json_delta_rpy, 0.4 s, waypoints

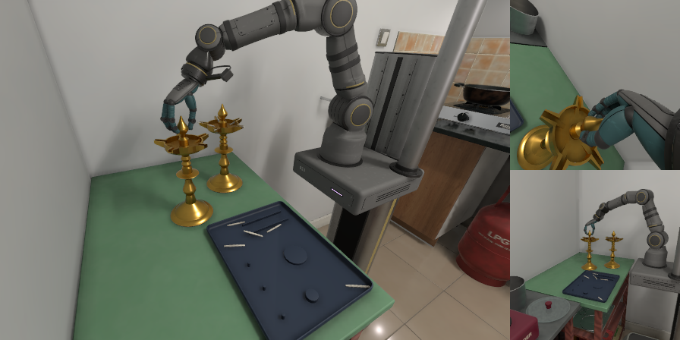R 548 -96 276, -1 0 -100, 97 24 -1, 25, tips 13 20 104, 18 57 106, 4 58 106. Base. Camera 664 482 467, -44 -76 -48, -88 48 4

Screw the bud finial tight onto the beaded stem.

{"arm": {"position": {"x": 2.1, "y": -1.2, "z": 1.7}, "rotation": {"roll": 0.4, "pitch": -0.2, "yaw": -48.7}, "grip": 0.13, "thumb": {"thumb_x": 1.0, "thumb_y": 5.9, "thumb_z": -1.0}, "index": {"index_x": -0.7, "index_y": -5.3, "index_z": -1.0}, "middle": {"middle_x": 0.0, "middle_y": -2.3, "middle_z": -0.5}}, "base": {"forward": 0.2, "left": -0.2, "turn_left": 0.0}}
